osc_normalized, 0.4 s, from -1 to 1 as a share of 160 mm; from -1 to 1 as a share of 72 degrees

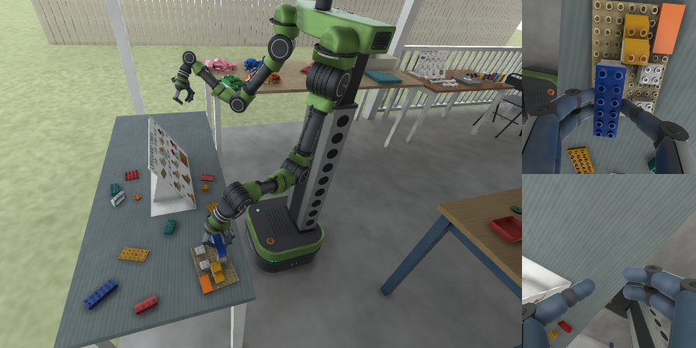R 551 -437 222, 0 0 -100, -76 -65 0, 30, tips 0 -24 130, 12 23 131, -12 23 130. L 526 442 77, -1 0 -100, 99 11 -1, 25, tips 0 20 144, 12 -22 146, -12 -22 146. Base. Camera 604 980 879, -28 -71 -65, -95 31 8

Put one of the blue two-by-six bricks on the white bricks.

[0.000, 0.000, 0.000, 0.000, 0.000, 0.000, 0.51, 0.000, 0.000, 0.000, 0.000, 0.000, 0.000, 0.000, 0.000, 0.000, 0.002, 0.001, -0.093, -0.005, 0.019, 0.007, 0.84, 0.000, 0.000, 0.000, 0.000, 0.000, 0.000, 0.000, 0.000, 0.000, 0.000, 0.000, 0.000]
